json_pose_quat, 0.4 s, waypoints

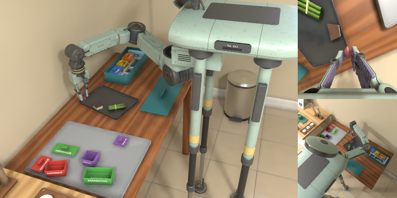R 697 104 77, 6 -4 -100, 53 85 -1, 24. Base. Camera -110 1132 961, 32 -74 -60, -93 -36 -5
{"arm": {"position": [0.697, 0.104, 0.077], "rotation": [0.033, 0.275, 0.961, -0.013], "gripper": 0.024}, "base": [0.000, 0.000, 0.000]}

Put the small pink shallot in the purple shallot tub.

{"arm": {"position": [0.617, 0.236, 0.088], "rotation": [0.018, 0.140, 0.990, -0.013], "gripper": 0.021}}
